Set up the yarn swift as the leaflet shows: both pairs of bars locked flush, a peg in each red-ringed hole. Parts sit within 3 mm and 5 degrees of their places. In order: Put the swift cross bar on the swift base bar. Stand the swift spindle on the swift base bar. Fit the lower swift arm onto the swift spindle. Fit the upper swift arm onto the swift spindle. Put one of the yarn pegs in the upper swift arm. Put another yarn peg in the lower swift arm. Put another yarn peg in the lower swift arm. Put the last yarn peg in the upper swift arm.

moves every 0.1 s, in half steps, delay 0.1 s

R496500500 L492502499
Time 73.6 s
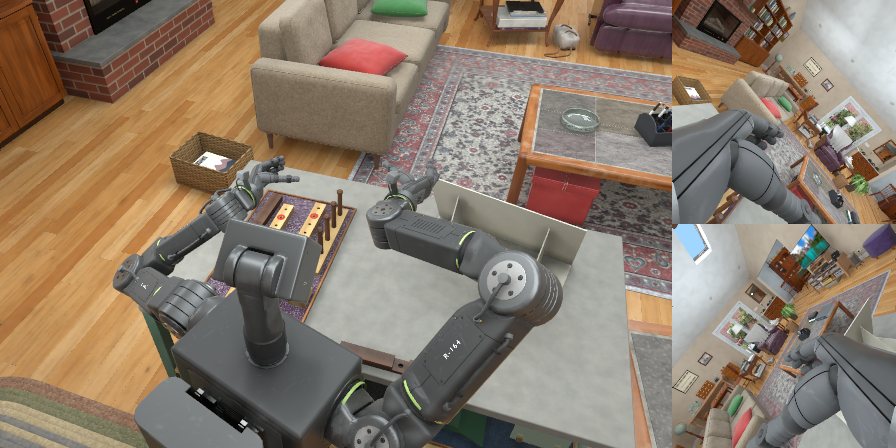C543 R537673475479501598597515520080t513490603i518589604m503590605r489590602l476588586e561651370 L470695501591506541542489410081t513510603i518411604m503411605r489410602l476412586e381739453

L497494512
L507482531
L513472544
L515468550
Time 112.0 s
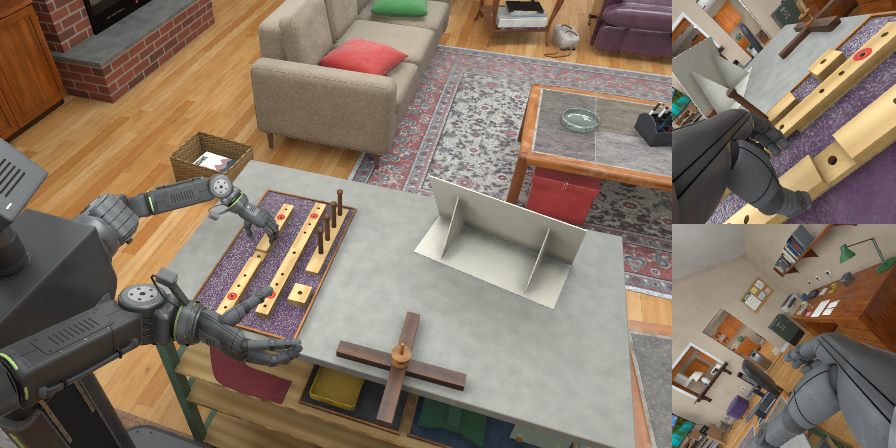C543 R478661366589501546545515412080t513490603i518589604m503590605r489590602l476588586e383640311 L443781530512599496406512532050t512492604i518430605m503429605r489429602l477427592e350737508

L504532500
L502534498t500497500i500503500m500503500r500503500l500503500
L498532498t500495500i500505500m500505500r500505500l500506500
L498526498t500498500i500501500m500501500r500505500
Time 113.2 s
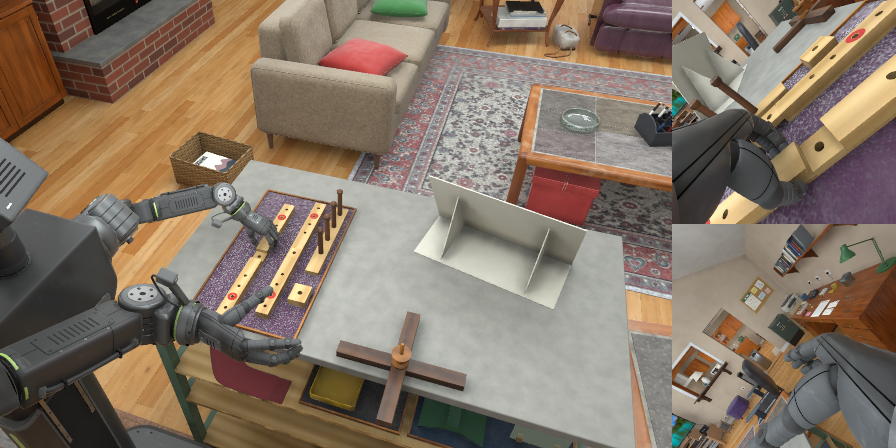C543 R478661366589501546545515412080t513490603i518589604m503590605r489590602l476588586e383640311 L443789531511599496406512533031t513481604i518438605m503437605r489437602l477439592e352739506

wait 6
L500500498
hold
hold
L500492498492502503500
L500482500483502506500
L500468500483502504500
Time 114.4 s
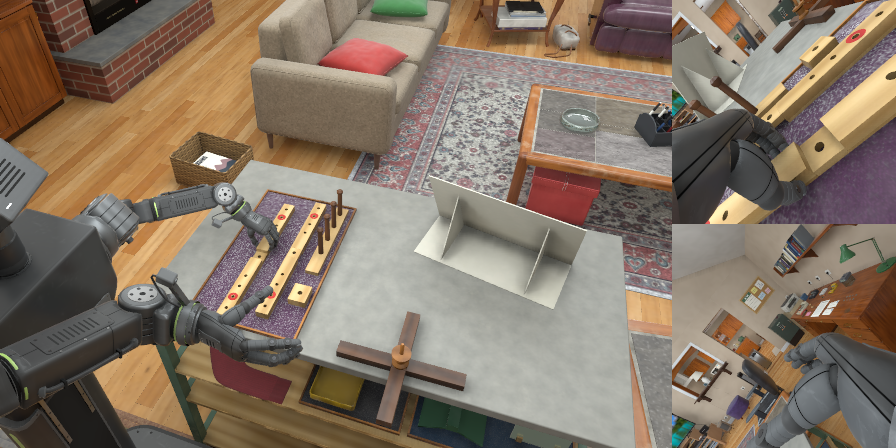C543 R478661366589501546545515412080t513490603i518589604m503590605r489590602l476588586e383640311 L443788530510599494406512533031t513482604i517438605m503438605r490438602l477441592e354739508

L500460498
L498456498
L498460498
L498474498
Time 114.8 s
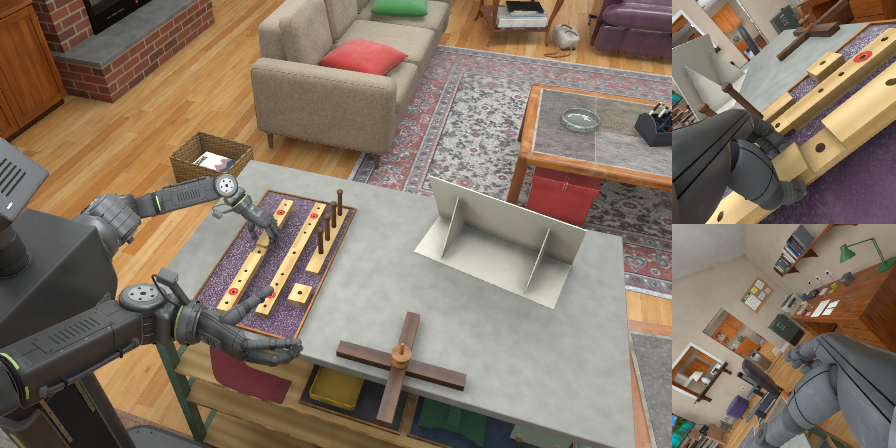C543 R478661366589501546545515412080t513490603i518589604m503590605r489590602l476588586e383640311 L444782530509599488406513533031t513482604i517438605m503438605r490438602l477441591e354736509

hold
L498496498
hold
hold
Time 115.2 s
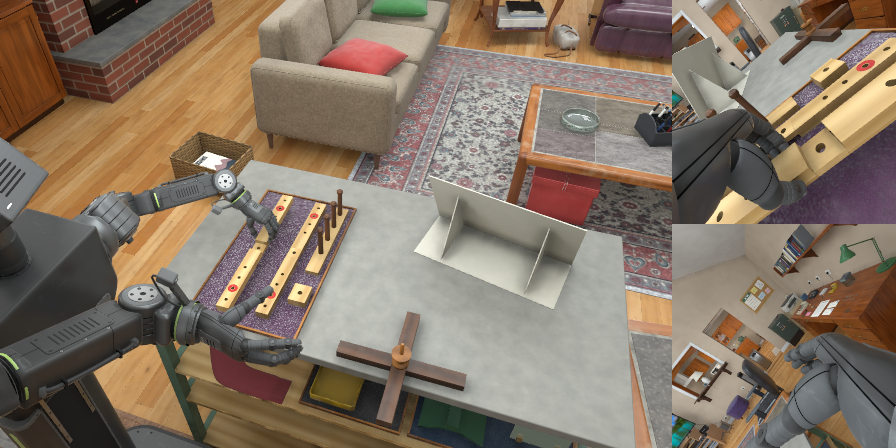C543 R478661366589501546545515412080t513490603i518589604m503590605r489590602l476588586e383640311 L444780531509599488406513533031t513482604i517438605m503438605r490438602l477441591e354736510

L484486482
L472474467
L463464456t500476493r499502500
L465466456
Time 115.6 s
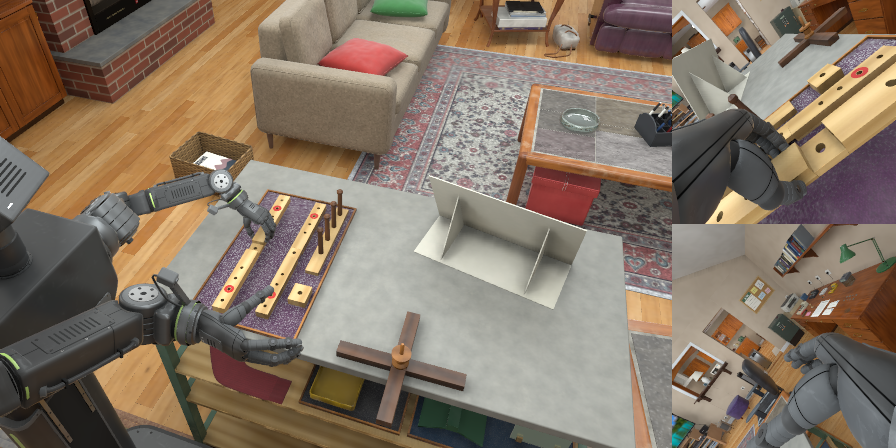C543 R478661366589501546545515412080t513490603i518589604m503590605r489590602l476588586e383640311 L440776526509599488406513533031t513482604i517438605m503438605r490438602l477441591e348735508

L475476469
hold
hold
hold
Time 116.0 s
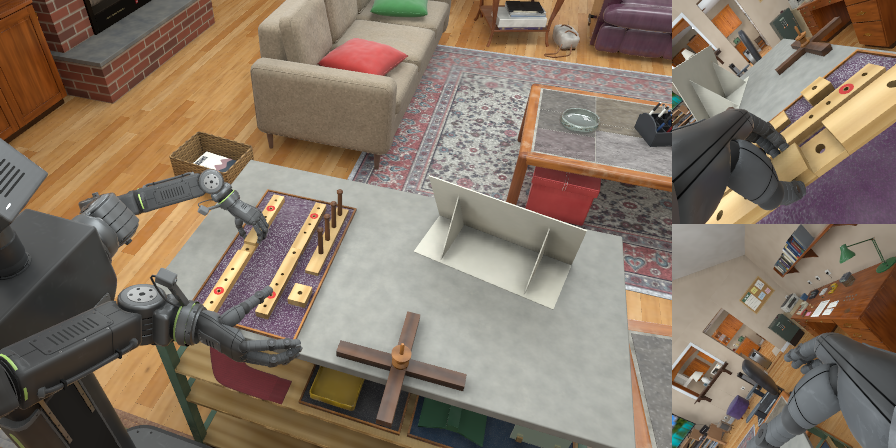C543 R478661366589501546545515412080t513490603i518589604m503590605r489590602l476588586e383640311 L437773523509599488406513533031t512482604i517438605m503438605r489438602l477441592e345734506

L498500498
hold
hold
hold
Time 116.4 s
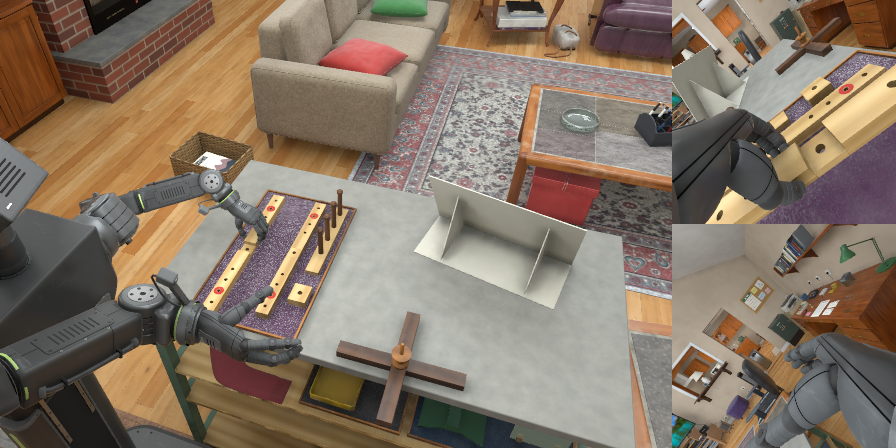C543 R478661366589501546545515412080t513490603i518589604m503590605r489590602l476588586e383640311 L437773523509599488406513533031t512482604i517438605m503438605r489438602l477441592e345734506

L498500496
hold
hold
L498500498
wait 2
R498498498 L498496498i501514497m501507498r501503499l499501500
R498488498e507482511 L498484498e505484507
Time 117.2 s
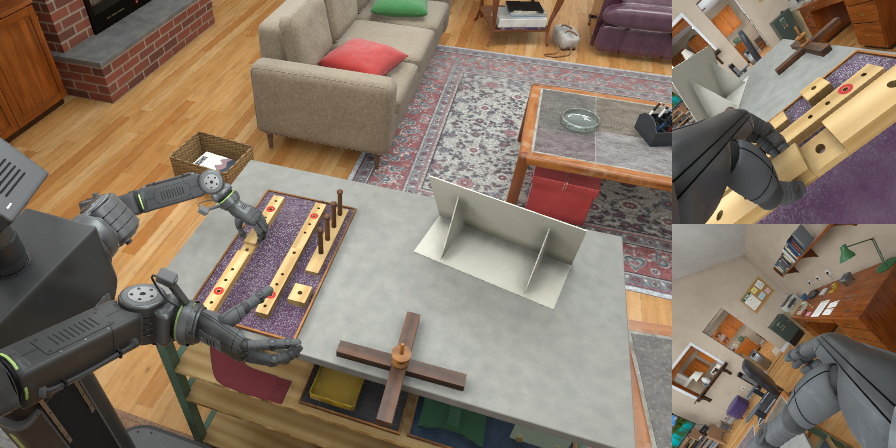C543 R478661366589501546545515412080t513490603i518589604m503590605r489590602l476588586e383640311 L437773523509599488406513533031t512482604i517438605m503438605r489438602l477441592e345734506

R498470496e507466511 L498468498e505466507
R496452496e505450511 L498450498e507450507
R496440496e503442510 L498438498e507444507
R498438498e503440512 L498436498e507444507
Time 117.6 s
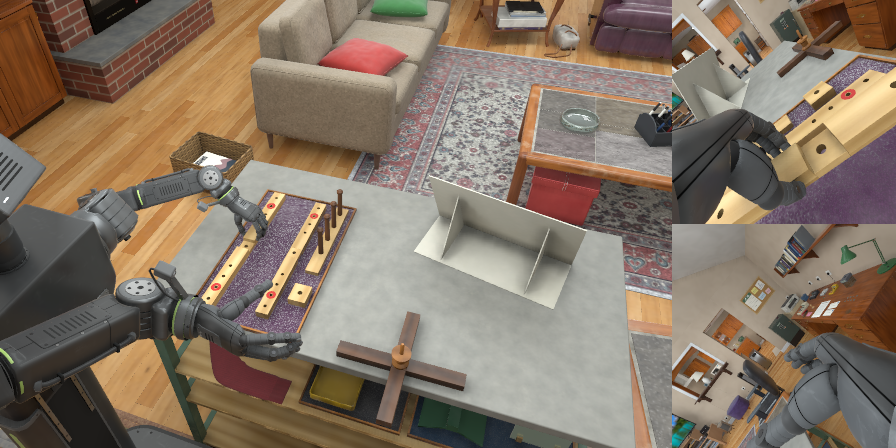C543 R478656366589501546545515412080t513490603i518589604m503590605r489590602l476588586e382636311 L437769523509599488406513533031t512482604i518439605m504438605r490438602l477442592e344730507

R498444498e505442513 L498442498e508446505
R498448498e507444511 L498446498e508448505
R498450496e507444511 L498448498e508448505
R498450496e507444511 L498448498e508448505
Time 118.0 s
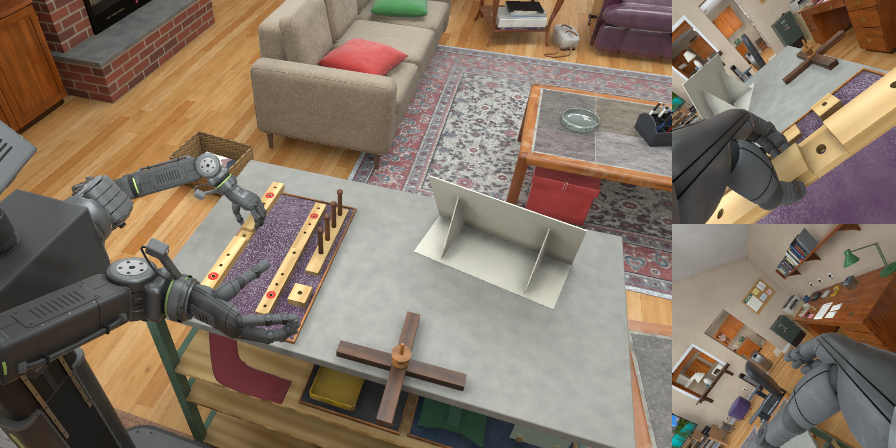C543 R478644366589501546545515412080t513490603i518589604m503590605r489590602l476588586e382624311 L437757523509599488406513533031t512482604i518439605m504438605r490438602l477442592e344718507

R498452496e507444511 L498450498e508448505
R498458498e511446511 L498456498e508450503
R498470498e513454512 L498468498e508458501
hold
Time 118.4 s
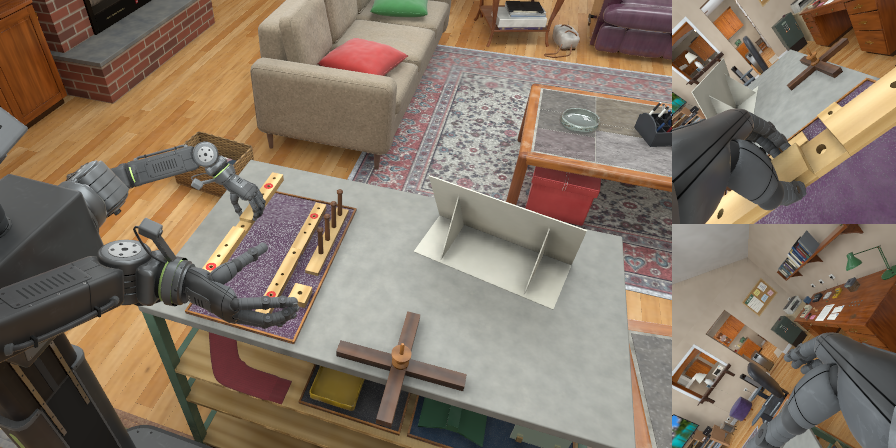C543 R478637366589501546545515412080t513490603i518589604m503590605r489590602l476588586e382617311 L437750523509599488406513533031t512482604i518439605m504438605r490438602l477442592e344711507

R498498496 Lt502476493i499513497
hold
hold
hold
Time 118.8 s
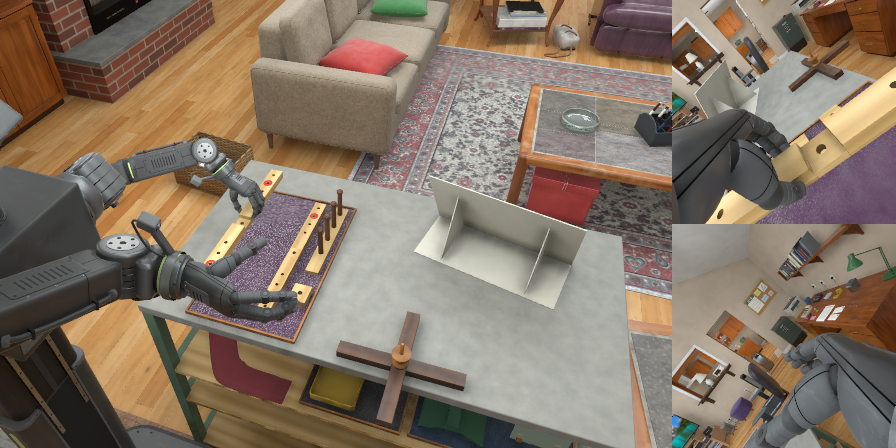C543 R478635366589501546545515412080t513490603i518589604m503590605r489590602l476588586e383614311 L437748523509599488406513533031t513482604i518439605m504438605r490438602l477442591e344708506

Ll501500500 B501500500
B506500500
B514500500
L503500494500500502500 B523499500
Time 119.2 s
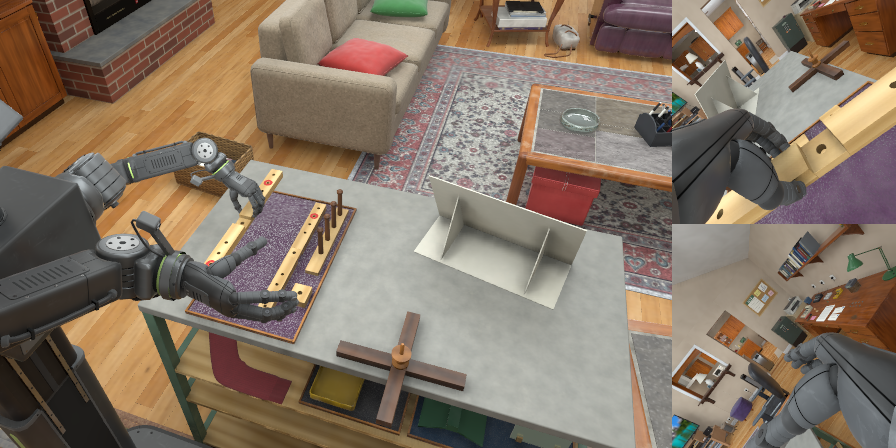C543 R478635366589501546545515412080t513490603i518589604m503590605r489590602l476588586e385614310 L438748523509599488406513533031t513482604i518439605m504438605r490438602l477441591e347708505

B531499500
B538499500
B544499501
B550499501
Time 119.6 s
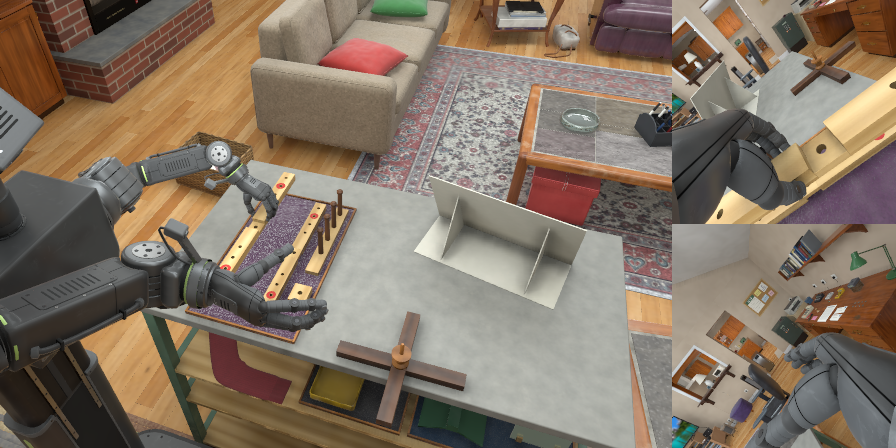C543 R490635362589501546545515412080t513490603i518589604m503590605r489590602l476588586e395614307 L449748518509599488406512533031t513482604i518439605m504438605r490438602l477442591e357708502

B555499500
B559499500
B562499501
B563499501
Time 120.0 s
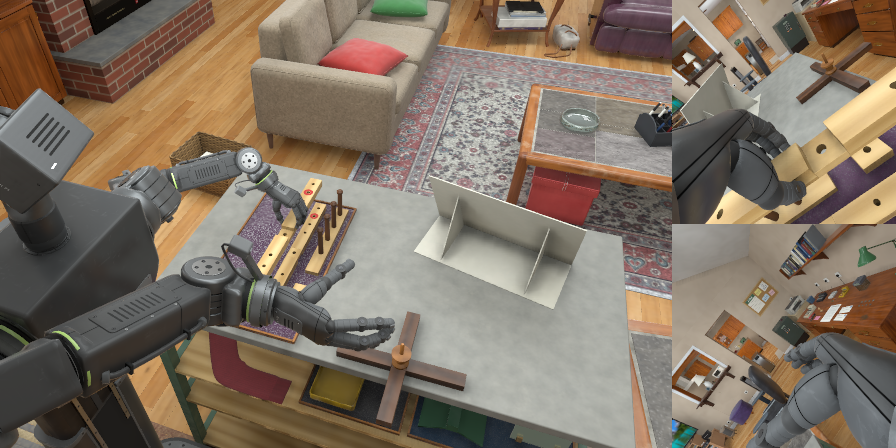C543 R514635353589501546546515412080t513490603i518589604m503590605r489590602l476588586e422614296 L473748509509599488406512533031t513482604i518439605m504438605r490438602l477442591e384708492

B563498500
B562498500
B560499501
B557499501
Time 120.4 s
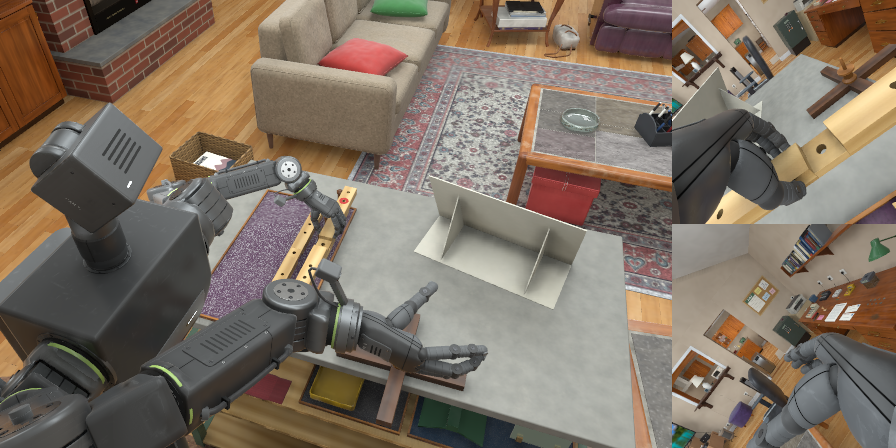C543 R537635345589501546546515412080t513490603i518589604m503590605r489590602l476588586e440614289 L495748501508599488406512533031t513482604i518439605m504438605r490438602l477442591e402708484

B553499500
B547499500
Lt503476493r499502500 B540499500
B533499500
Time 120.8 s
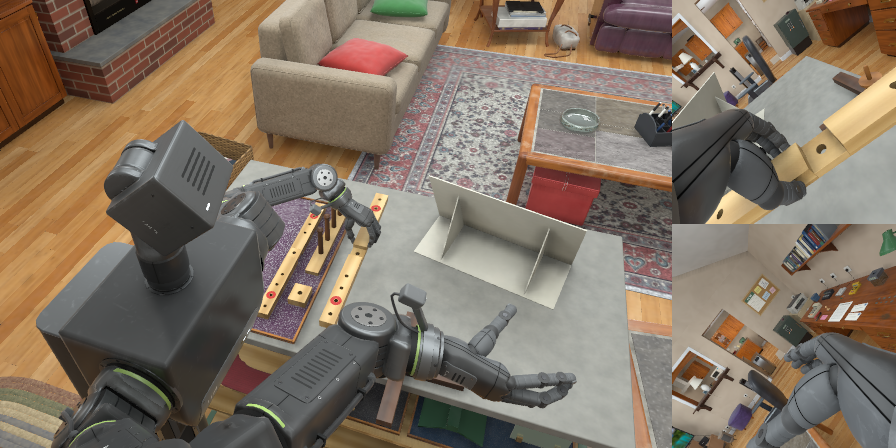C543 R561636335589501546546516412080t513490603i518589604m503590605r489590602l476588586e464613280 L518748492508599488406512533031t513482604i518439605m504438605r490438602l477442591e425708474

B526499500
B518500501
B509500501
hold
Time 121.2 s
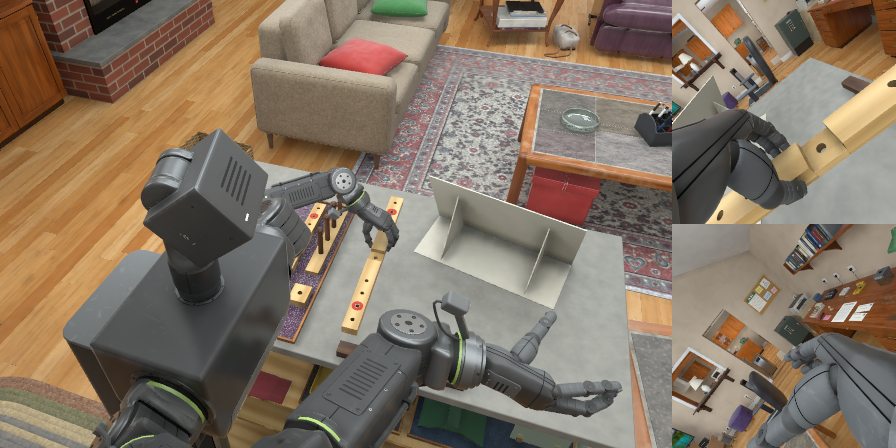C543 R569635334588501547546515412080t513490603i518589604m503590605r489590602l476588586e472613278 L527748490508599488406512532031t514482604i518438605m504438605r489438602l478442591e432708472

hold
hold
L498500500
hold
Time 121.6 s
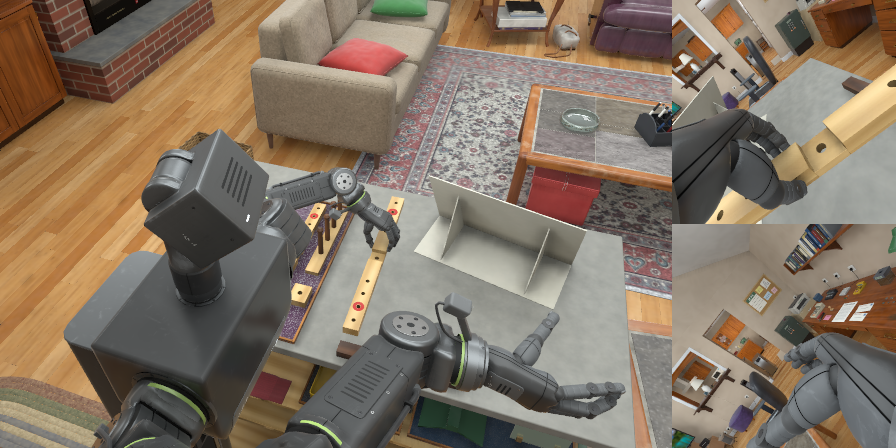C543 R568635333588501547546515412080t513490603i518589604m503590605r489590602l476588586e472613278 L526748489509599488406512532031t514482604i518438605m504438605r489438602l478442591e432708472

Lt501476492r501503500
hold
hold
L494494497
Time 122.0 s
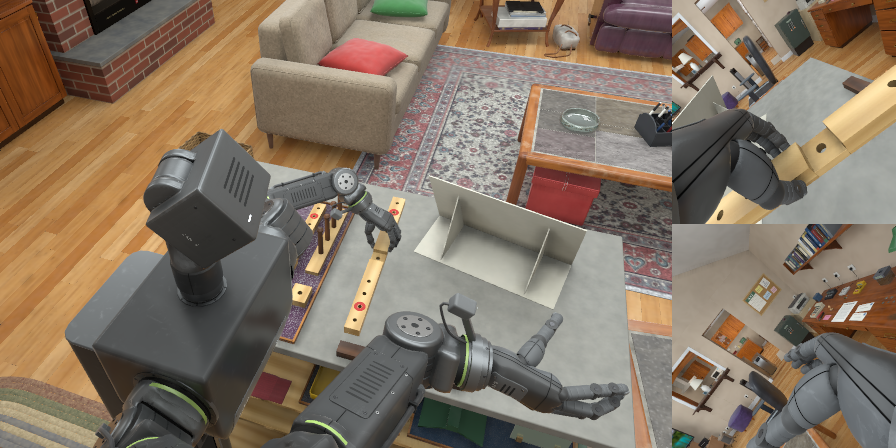C543 R569635333588501547546515412080t513490603i518589604m503590605r489590602l476588586e472613278 L527748489508599488406512532031t514482604i518438605m504438605r489438602l478442591e433708472

L495478493
R496502498 L494462483498502498500
L488460460497504492500
L482472432494510485500e489524475
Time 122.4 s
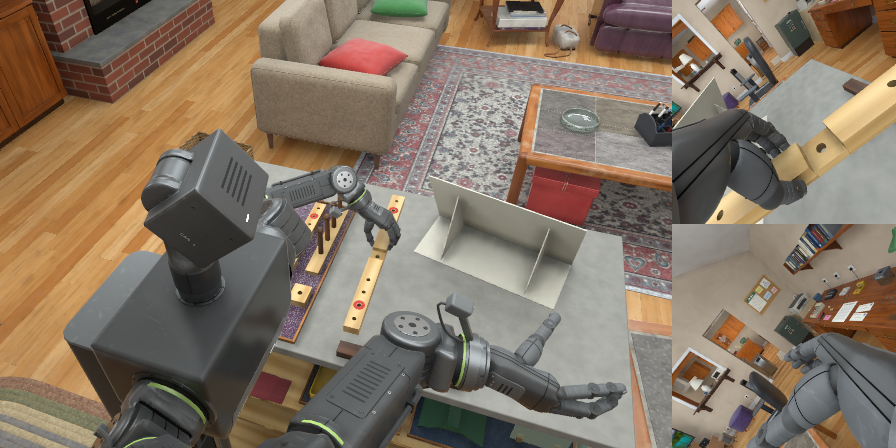C543 R569635333588501547546515412080t513490603i518589604m503590605r489590602l476588586e472613278 L527744488509599488406513533031t514482604i518438605m504438605r489438602l478442591e431707471

L479498403494520485500e490536463
L483516385493530487500
L493526386495540491500
L502528396496546496500t500476493r500504499
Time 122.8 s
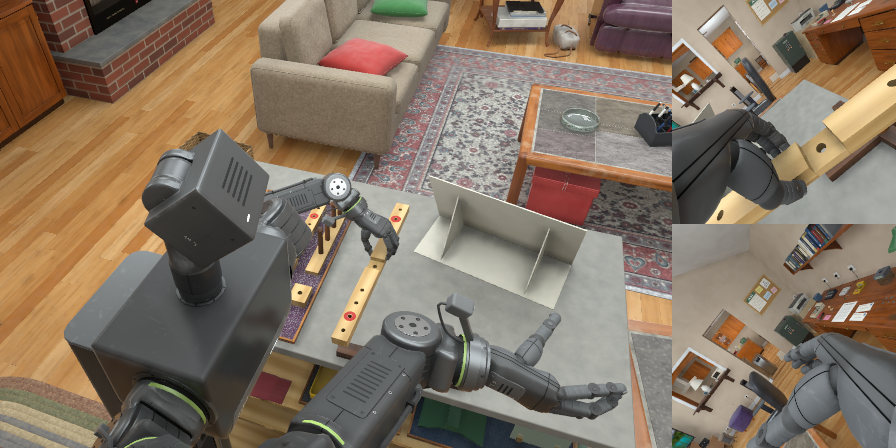C543 R569635333588501547546515412080t513490603i518589604m503590605r489590602l476588586e472613278 L524743472515597484412521543031t514482604i518438605m504438605r489438602l478442591e427712464

L510526411498548500500
L513522423500548504500
L514518431502548504500
L515514437504548504500e578492557
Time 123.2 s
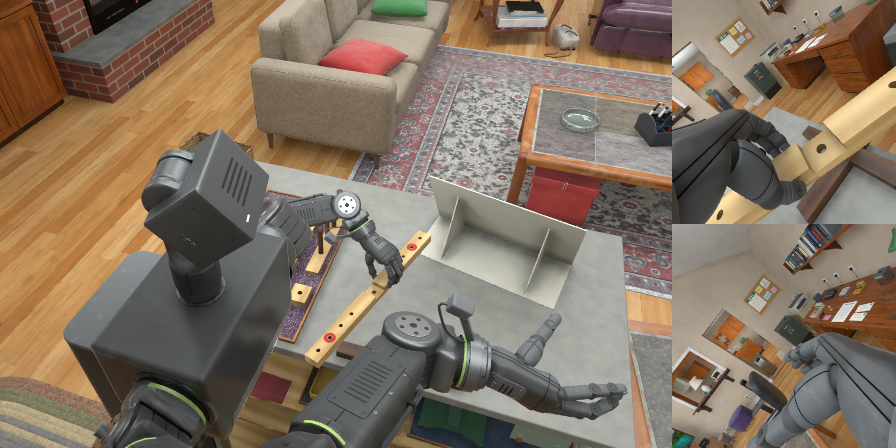C543 R569635333588501547546515412080t513490603i518589604m503590605r489590602l476588586e472613278 L526747458511597480425522563031t513482604i518439605m504438605r489438602l478442591e431714466

L519514442506548505500e585480566
L520514446506546505500e594464573
L521514452506546505500e602468564
L521512454506546505500e607476552
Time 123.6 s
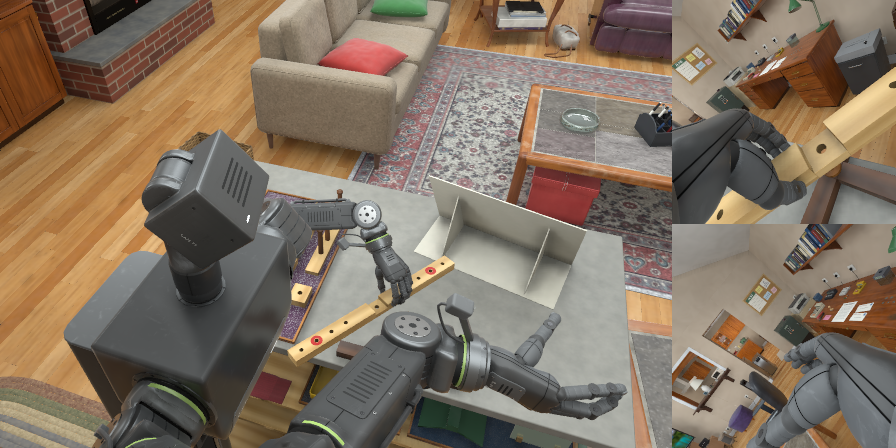C543 R569635333588501547546515412080t513490603i518589604m503590605r489590602l476588586e472613278 L530750447502598481449517584031t513482605i518439605m504438605r489438602l478442591e445709478

L523512456506546503500e615470549
L523510458506546501500e618466543
L523510458502546500500e619462537
L523508460500548500500e628460528
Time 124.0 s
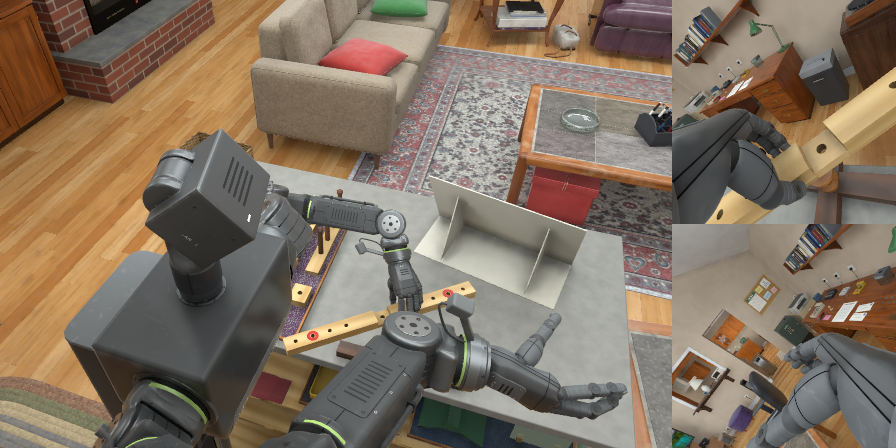C543 R569635333588501547546515412080t513490603i518589604m503590605r489590602l476588586e472613278 L535753439495599485474513596031t513482605i518439605m504438605r489438602l478442591e461703485

L522510462500548500500e627462518
L522508464500548500500e630458511
L522508468500546500500e625462500
L523508470500546500500e620470489
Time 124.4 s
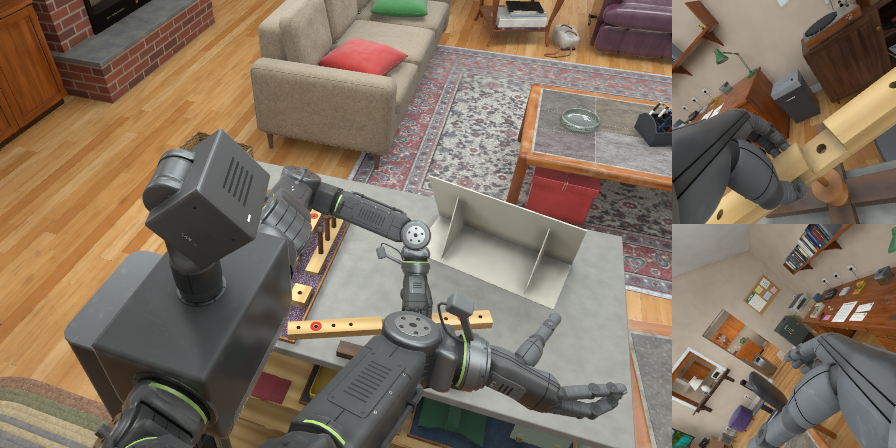C543 R569635333588501547546515412080t513490603i518589604m503590605r489590602l476588586e472613278 L539755433491599487499513599031t513482605i518439605m504438605r489438602l478442591e474698487

L523516474500544498500e610492474
L523524476500540498500e595520460
L516532482500530498500e571536458
L510534487500520500500e551540461
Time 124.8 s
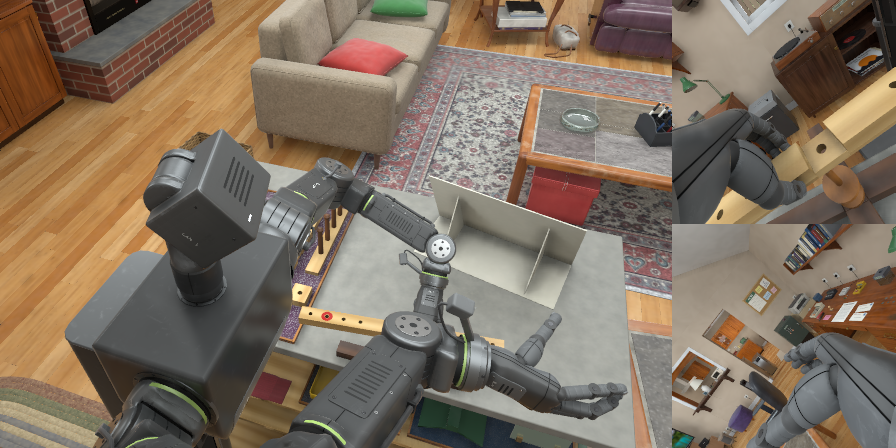C543 R569635333589501547546515412080t513490603i518589604m503590605r489590602l476588586e472613278 L544758429488599490525513596031t513482605i518439605m504438605r489438602l478442591e492694486

L501526492e531534471
Le520524480
hold
L494498499500500498500i499514496r501503499l499500500
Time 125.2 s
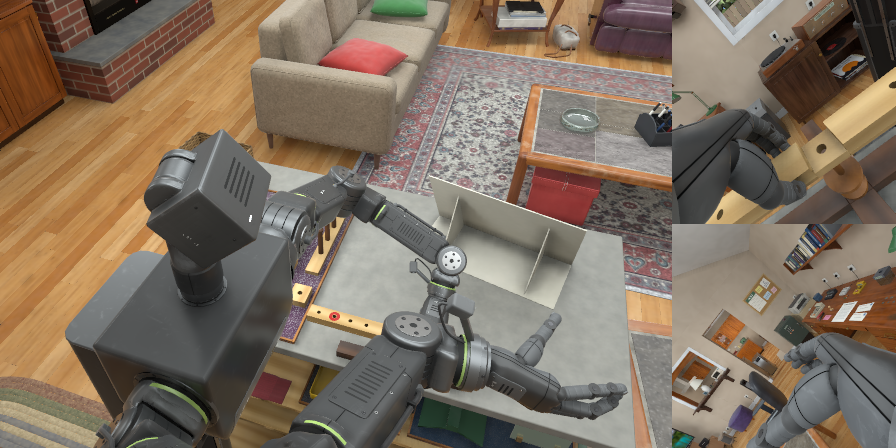C543 R569635333588501547546515412080t513490603i518589604m503590605r489590602l476588586e472613278 L546763427487599491534513593031t513482605i518439605m504438605r489438602l478442591e497697483

hold
hold
L496504500502496500500
L498508500e514520483
L496510500504496500500e518516484
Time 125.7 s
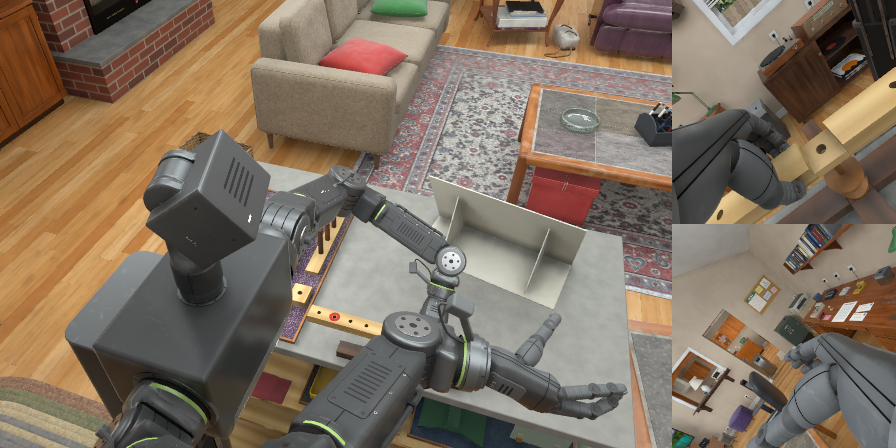C543 R569635333588501547546515412080t513490603i518589604m503590605r489590602l476588586e472613278 L546763427488599491533513593031t513482605i517439605m504438605r490438602l477442591e497697482

L496510500502498500500e518514484
L494508501e518514486
L496510502e516514486
L494514501e516518484
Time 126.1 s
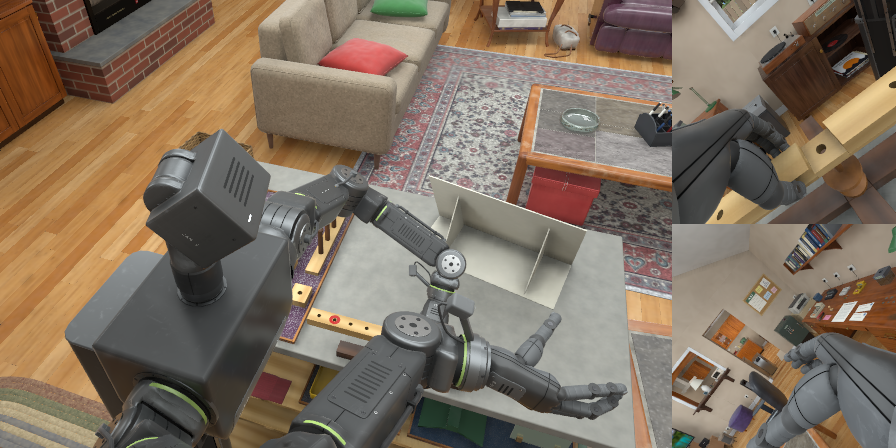C543 R569635333588501547546515412080t513490603i518589604m503590605r489590602l476588586e472613278 L546765427488599492532512594031t513482605i517439605m504438605r490438602l477442591e498696482

L496518500e516522482
L494524499
L496530500
L494532499
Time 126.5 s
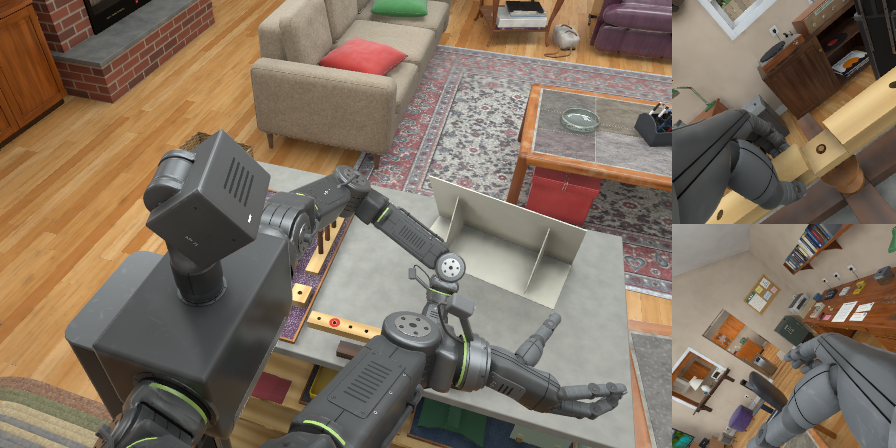C543 R569635333588501547546515412080t513490603i518589604m503590605r489590602l476588586e472613278 L546769427488599491532512594031t513482605i517439605m504438605r490438602l477442591e499696482

L494530499
L494524499
L496516500
hold
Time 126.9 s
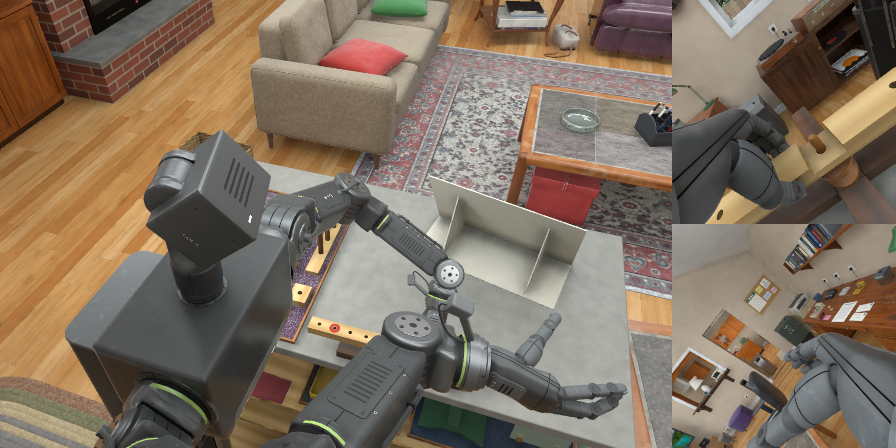C543 R569635333588501547546515412080t513490603i518589604m503590605r489590602l476588586e472613278 L546774427487599491532512594031t513482605i517439605m504438605r490438602l477442591e499700480

hold
hold
Lt501487497i500507499m500503499r500501500
Lt500501500i500501500m500501500r500501500
Li500499500m500499500r500499500l500499500
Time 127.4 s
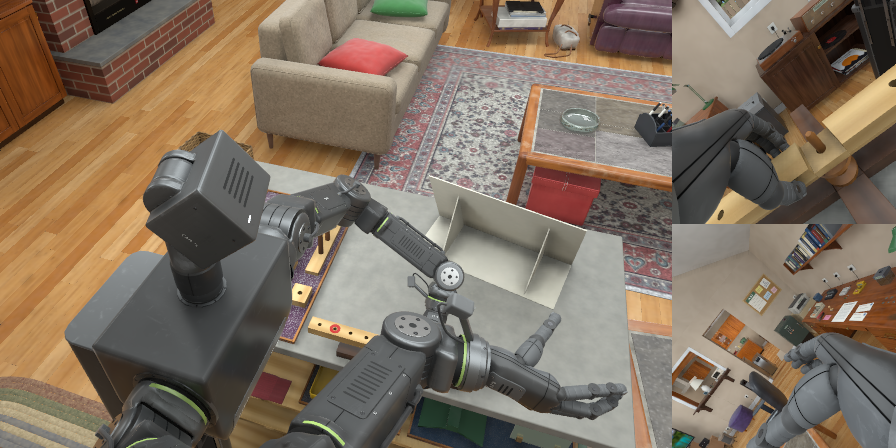C543 R569635333588501547546515412080t513490603i518589604m503590605r489590602l476588586e472613278 L546775427488599492532512594032t513483605i517438605m504438605r490438602l477442591e499701479

Lt500501500i500499500m500498500r500498500l500498500
Lt500501500i500498500m500497500r500497500l500497500
Lt500502500i500497500m500497500r500497500l500496500
Lt500509500i500492500m500492500r500492500l499489500
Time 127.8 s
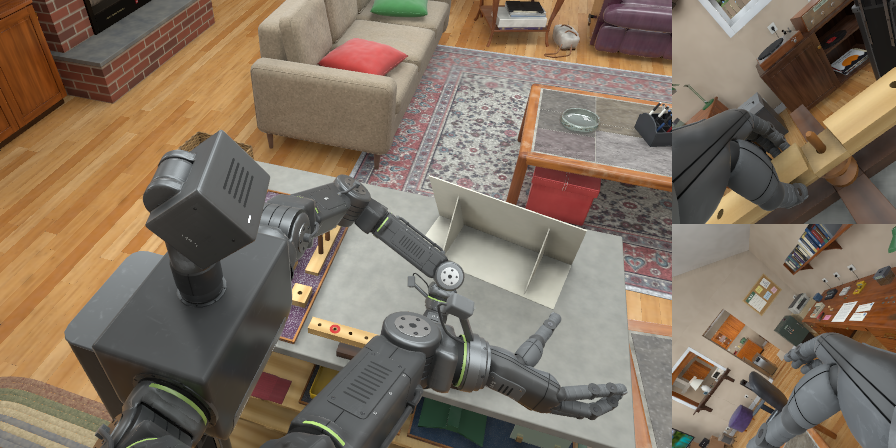C543 R569635333588501547546515412080t513490603i518589604m503590605r489590602l476588586e472613278 L546775427487599492532512594036t513485605i517436605m504435605r490435602l477440591e499701479

Lt500508500m500494500l500488500
Lt500505500i500496500r500496500l500492500
hold
hold
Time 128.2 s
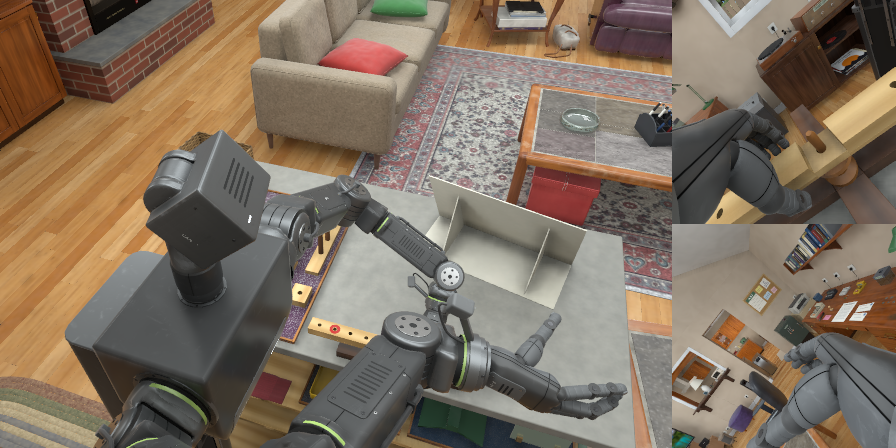C543 R569635333588501547546515412080t513490603i518589604m503590605r489590602l476588586e472613278 L546775427487599492532512594051t513493605i517429606m504429605r490429602l477427592e499701479

hold
hold
L494500501
L494500503
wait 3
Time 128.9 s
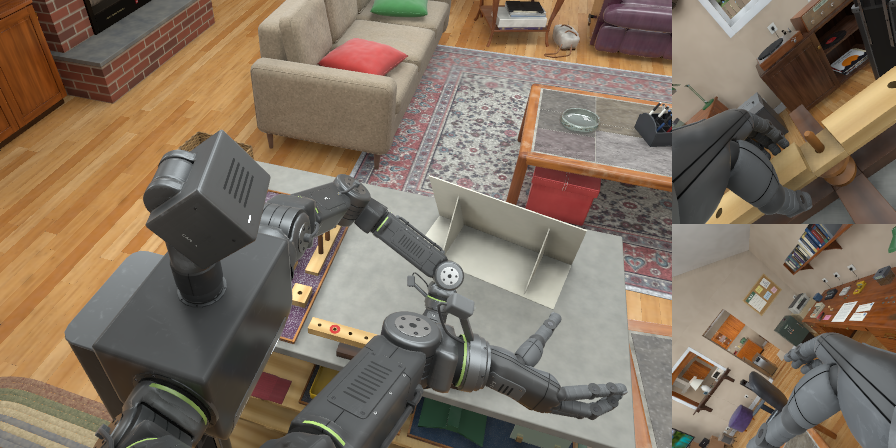C543 R569635333588501547546515412080t513490603i518589604m503590605r489590602l476588586e472613278 L546775427487599492532512594051t513493605i517429606m504429605r490429602l477427592e499701480

L494478499
L494456499
L494428499
L494414501
L494418501
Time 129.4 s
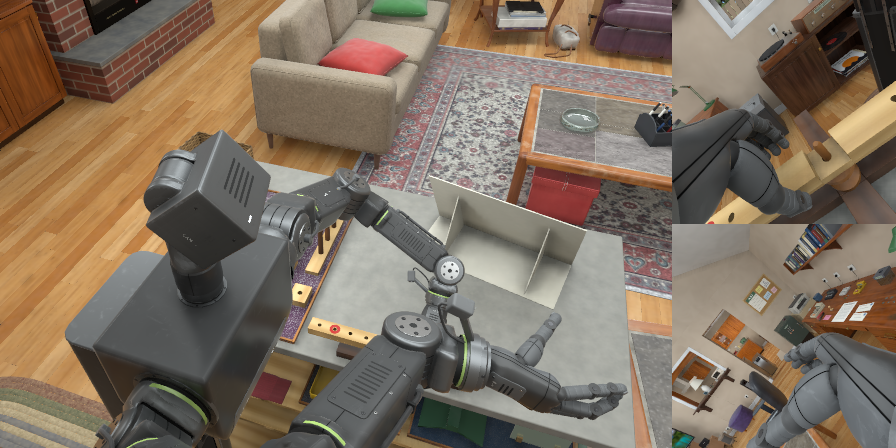C543 R569635333588501547546515412080t513490603i518589604m503590605r489590602l476588586e472613278 L546769427488599492532512594051t513493605i517429606m504429605r490429602l477427592e499696482

L494434501
L496460502
hold
hold
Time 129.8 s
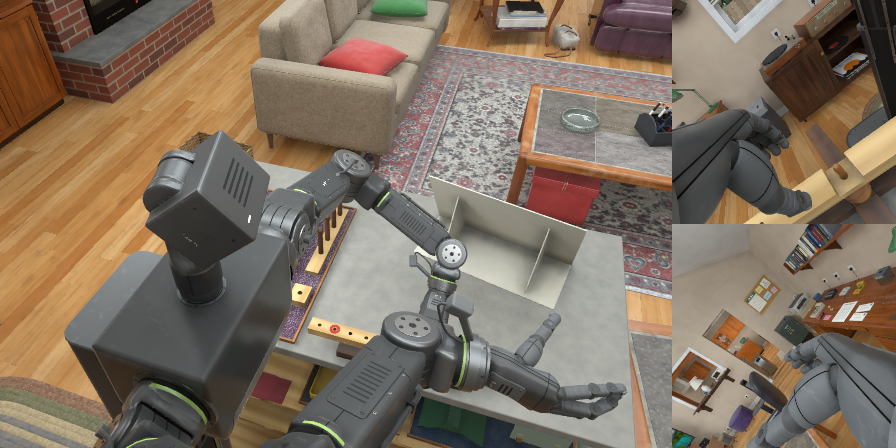C543 R569635333588501547546515412080t513490603i518589604m503590605r489590602l476588586e472613278 L546756427488599492532512594051t513493605i517429606m504429605r490429602l477427592e499687485

hold
hold
B499500501
B492499509
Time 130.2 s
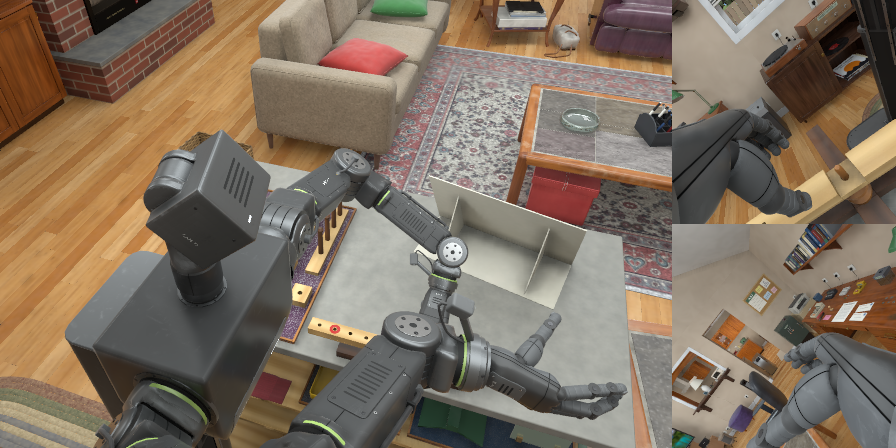C543 R569635333588501547546515412080t513490603i518589604m503590605r489590602l476588586e472613278 L546756427487599492532512594051t513493605i517429606m504429605r490429602l477427592e499687485

B479498525
L488498503 B465496542
B454494556
B446493565
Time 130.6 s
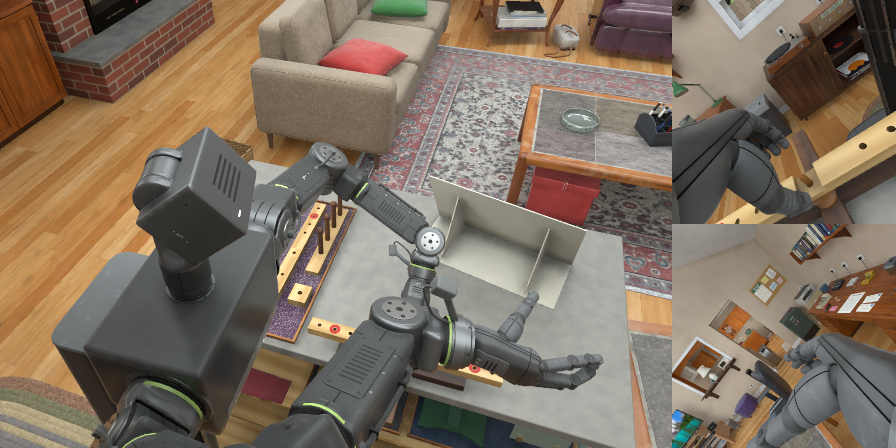C543 R561636350583501556555515418080t513490603i518589604m503590605r489590602l476588586e468613285 L527756441488599491522512597051t513493605i517429606m504429605r490429602l477427592e473686495

L485496504 B442493568
B444493566
B451493558
B461494547
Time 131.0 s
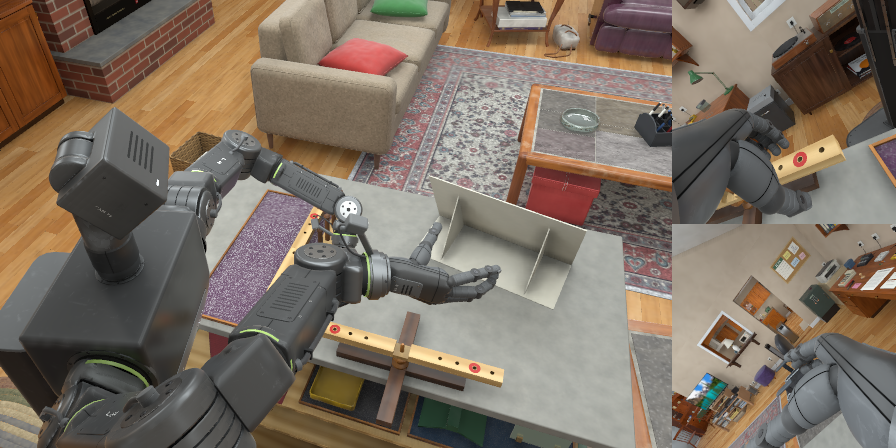C543 R536634379571501571570514430080t513490603i518589604m503590605r489590602l476588586e463613297 L487755462491599488503512599051t513493605i517429606m504429605r490429602l477427592e428687503

B475497530
L517508496 B490499513
hold
hold
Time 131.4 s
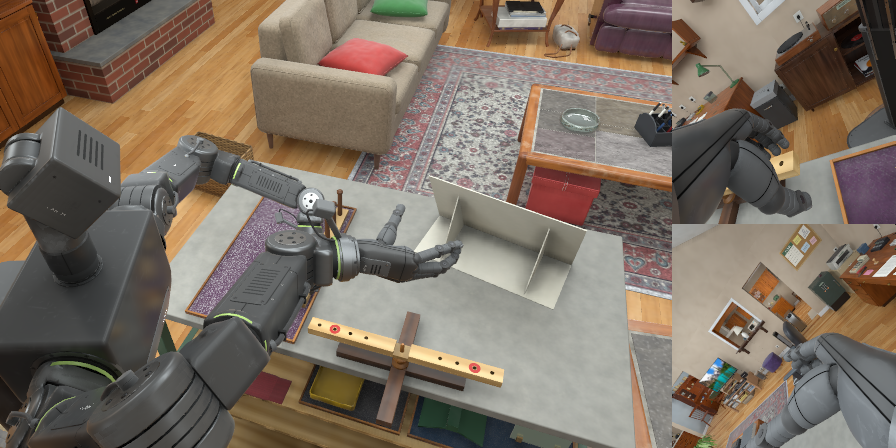C543 R532635386567501574573515434080t513490603i518589604m503590605r489590602l476588586e462614300 L477756466491599488497512599051t513493605i517429606m504429605r490429602l477427592e415690503

hold
hold
hold
hold
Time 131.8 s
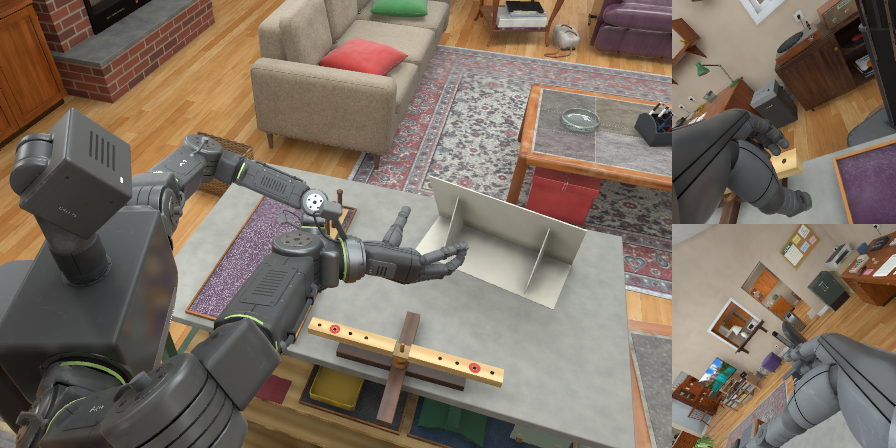C543 R532635385567501574573515434080t513490603i518589604m503590605r489590602l476588586e462614300 L478756465491599488498512599051t513493605i517429606m504429605r490429602l477427592e415689503

hold
hold
hold
hold
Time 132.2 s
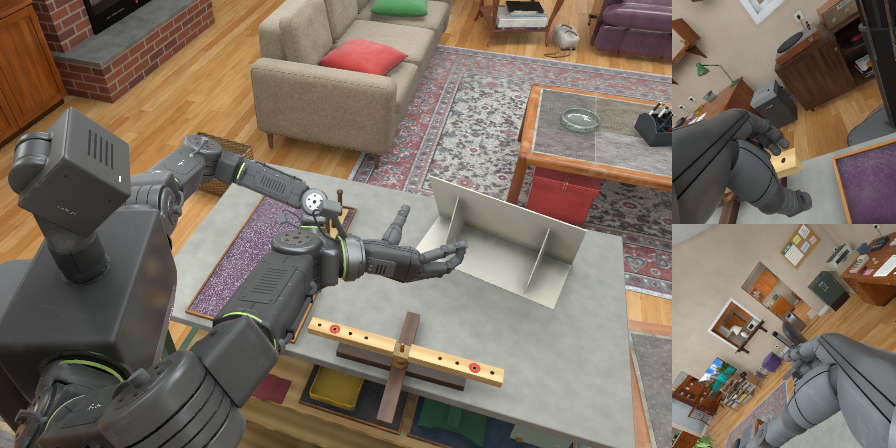C543 R533635386567501574573515434080t513490603i518589604m503590605r489590602l476588586e462614300 L478756466491599488498512599051t513493605i517429606m504429605r490429602l477427592e416690503

hold
hold
R498508498 L496506498
R498522496e509520513 L498520498e504528496
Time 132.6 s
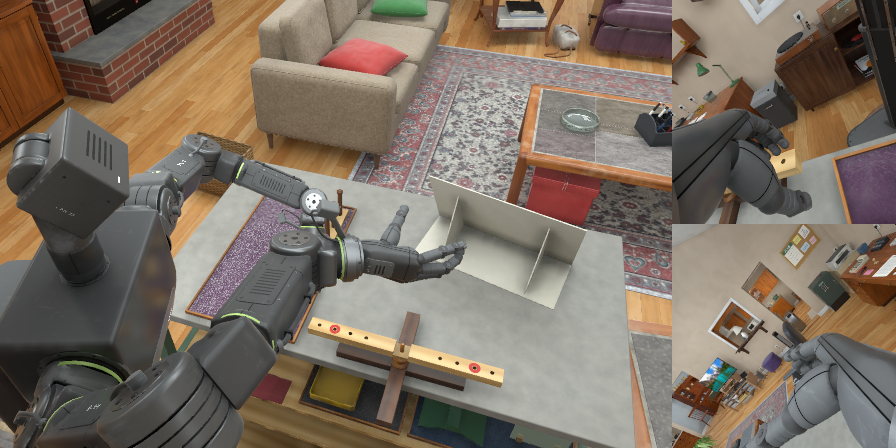C543 R532635386567501574573515434080t513490603i518589604m503590605r489590602l476588586e462614300 L478756465491599488498512599051t513493605i517429606m504429605r490429602l477427592e415690503

R498540496e507536513 L498538496e504546496
R496550496e505550513 L496548496e504558496
R496546498e505550513 L496546498e504556498
R496534498e505538513 L496532500e504542498
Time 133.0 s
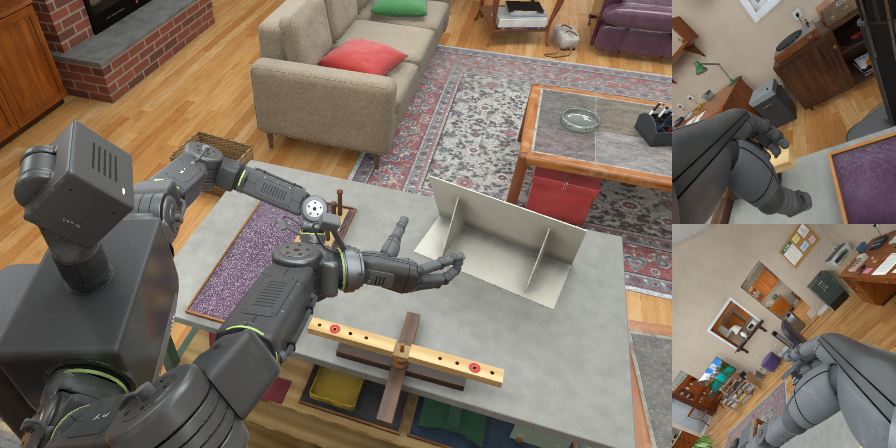C543 R533642385567501574573515434080t513490603i518589604m503590605r489590602l476588586e462619300 L478762465491599488498512599051t513493605i517429606m504429605r490429602l477427592e416695503

hold
hold
L496502498
hold
hold
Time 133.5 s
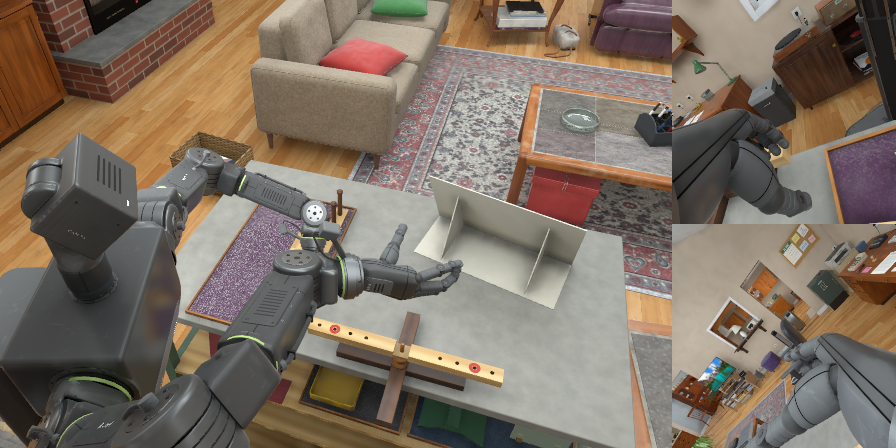C543 R533645385567501574573515434080t513490603i518589604m503590605r489590602l476588586e462623300 L478765465491599488498512599051t513493605i517429606m504429605r490429602l477427592e415699503

hold
L496480498
L496458498
L496434498
L496422498
